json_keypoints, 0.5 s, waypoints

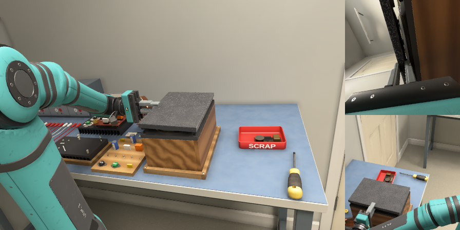R 442 -69 169, 0 -100 -3, -1 3 -100, 14. Camera -232 -413 476, 84 36 -42, 33 -93 -15
{"arm": {"points": [442.3, 50.8, 172.8, 442.6, -69.6, 186.3, 442.4, -68.6, 152.1]}}

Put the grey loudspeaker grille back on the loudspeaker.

{"arm": {"points": [442.3, 50.8, 162.2, 442.5, -69.4, 169.4, 442.4, -68.9, 149.0]}}
